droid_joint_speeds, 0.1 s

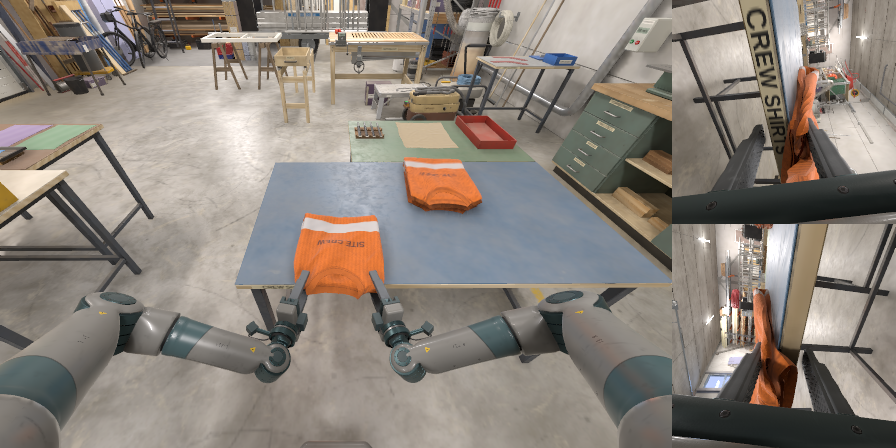R joints 52 33 -117 106 -47 -80 30, 601 -116 787, 97 21 -15, -15 0 -99, 52. L joints 51 31 -116 106 -46 -81 28, 600 96 787, 97 -21 -15, 15 0 99, 54. Torso joints 740. Base. Head 0 43. Camera 137 0 1471, 73 0 -68, 0 -100 0

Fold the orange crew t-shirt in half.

[-0.01, -0.01, 0.00, -0.03, -0.01, 0.01, 0.02, 0.60, 0.03, 0.01, 0.02, 0.02, 0.09, 0.05, -0.01, 0.60, 0.000, 0.000, 0.000, 0.00, 0.00, 0.00]
